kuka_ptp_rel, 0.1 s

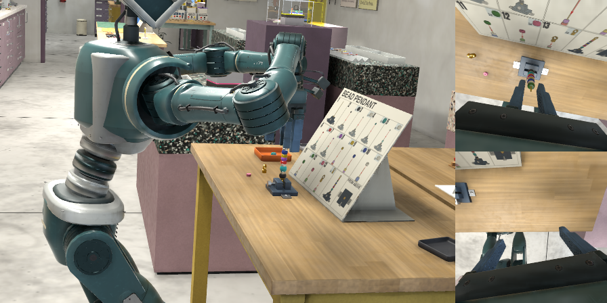R joints 116 78 -89 132 -68 106 -123, 297 -301 1054, 0 -1 -100, 0 -100 1, 110. L joints 95 5 -86 81 -85 95 -116, 446 -51 988, 0 0 -100, -22 -98 0, 25. Torso joints 361. Base. Camera -439 -1637 1383, 40 89 -23, 92 -40 6

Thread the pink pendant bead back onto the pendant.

L: PTP_REL {A1 0.54, A2 -0.09, A3 0.39, A4 -0.22, A5 0.44, A6 0.52, A7 -0.05}
